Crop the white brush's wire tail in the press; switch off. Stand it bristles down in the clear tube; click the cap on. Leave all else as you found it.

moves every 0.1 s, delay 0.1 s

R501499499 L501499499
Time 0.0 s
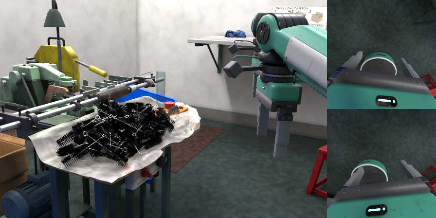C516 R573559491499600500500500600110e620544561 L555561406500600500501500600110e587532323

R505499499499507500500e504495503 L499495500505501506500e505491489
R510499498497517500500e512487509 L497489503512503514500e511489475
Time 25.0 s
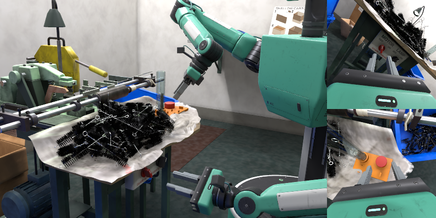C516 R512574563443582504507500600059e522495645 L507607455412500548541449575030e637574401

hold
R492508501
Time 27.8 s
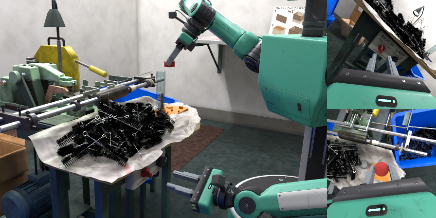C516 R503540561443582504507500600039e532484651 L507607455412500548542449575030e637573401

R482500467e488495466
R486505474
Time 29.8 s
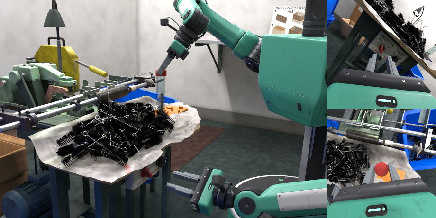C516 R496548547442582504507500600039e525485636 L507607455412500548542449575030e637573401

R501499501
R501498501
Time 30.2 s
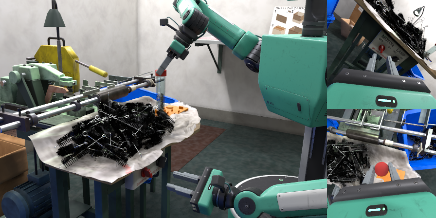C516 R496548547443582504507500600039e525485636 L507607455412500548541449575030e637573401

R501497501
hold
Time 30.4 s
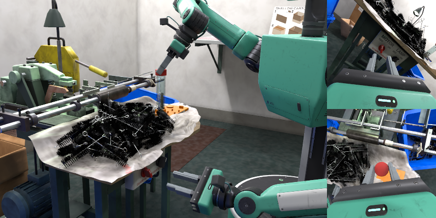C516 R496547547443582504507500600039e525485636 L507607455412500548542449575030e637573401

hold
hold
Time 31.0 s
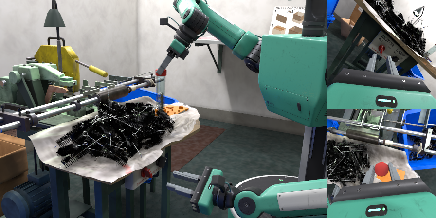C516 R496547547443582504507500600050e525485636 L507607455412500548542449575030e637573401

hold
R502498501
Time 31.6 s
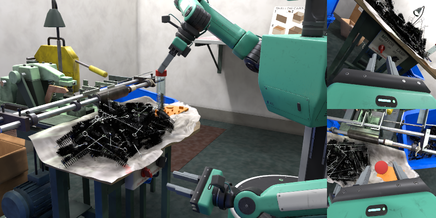C516 R499544547443582504507500600065e527482636 L507607455412500548542449575030e637574401

R517471499
R518470499
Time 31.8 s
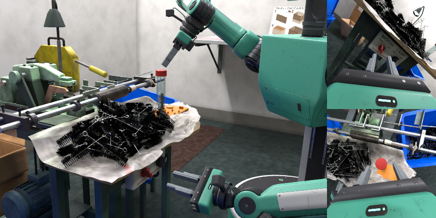C516 R502539547443582504507500600065e529480636 L507607455412500548542449575030e637573401

R519469499e512485498
R517472500e512486498
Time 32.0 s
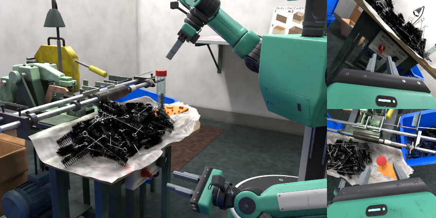C516 R506532546443582504507500600065e531477636 L507607455412500548542449575030e637573401

R511482500
hold
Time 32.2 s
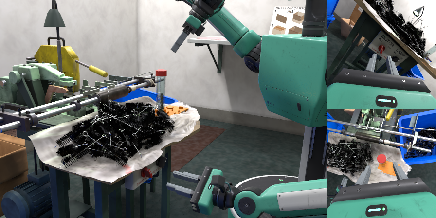C516 R510526546443582504507500600065e534474636 L507607455412500548542449575030e637573401

L500499501
hold
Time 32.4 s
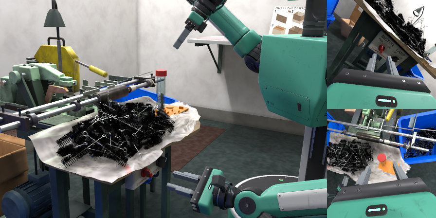C516 R511524546443582504507500600065e535473636 L507607455412500548542449575030e637573401

hold
hold
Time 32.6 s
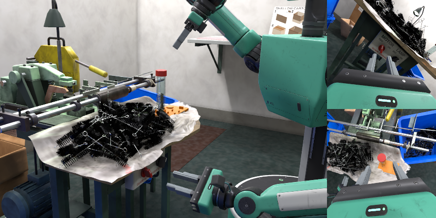C516 R511524546443582504507500600065e534473636 L507607455412500548542449575030e637573401

hold
hold
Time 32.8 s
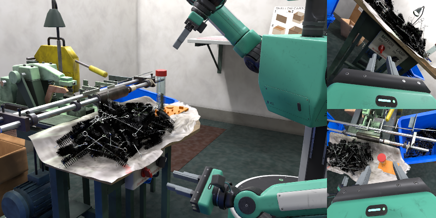C516 R511524546443582504507500600065e534473636 L507607455412500548542449575030e637573401

hold
hold
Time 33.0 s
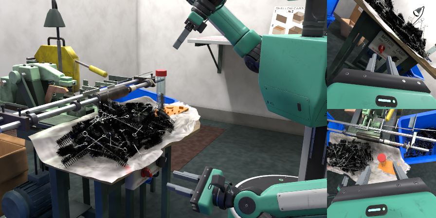C516 R511524546443582504507500600065e534473636 L507607455412500548542449575030e637573401

hold
hold
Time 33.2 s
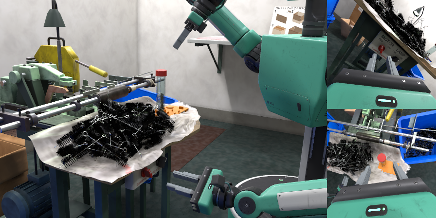C516 R511524546443582504507500600065e534473636 L507607455412500548542449575030e637573401

done
